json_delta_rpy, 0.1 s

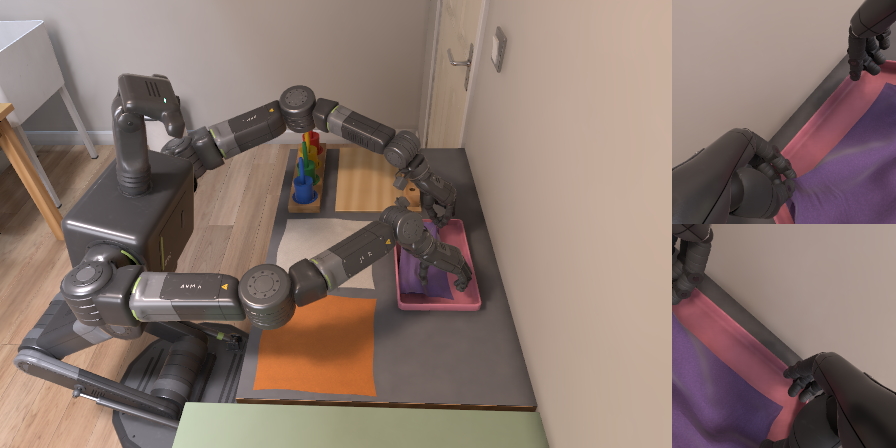R 748 26 54, 2 0 -100, 98 18 2, 68, tips 15 9 125, 21 102 125, 4 82 126, -12 82 122, -28 82 109. L 741 219 65, 1 0 -100, -98 18 -1, 0, tips 17 -48 122, 23 -58 126, 4 -50 123, -10 -43 56, -22 -41 51. Base. Camera 633 -726 891, -12 73 -67, 99 14 -4

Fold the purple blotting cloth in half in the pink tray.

{"right": {"position": {"x": 0.4, "y": 1.4, "z": -0.6}, "rotation": {"roll": 0.0, "pitch": 0.0, "yaw": 0.3}, "grip": 0.65, "thumb": {"thumb_x": 0.0, "thumb_y": -4.1, "thumb_z": 0.0}, "index": {"index_x": 0.0, "index_y": -3.0, "index_z": 1.2}, "middle": {"middle_x": 0.0, "middle_y": 2.4, "middle_z": 0.0}, "ring": {"ring_x": 0.0, "ring_y": 8.5, "ring_z": 0.0}, "little": {"little_x": 0.0, "little_y": 9.6, "little_z": -0.2}}}
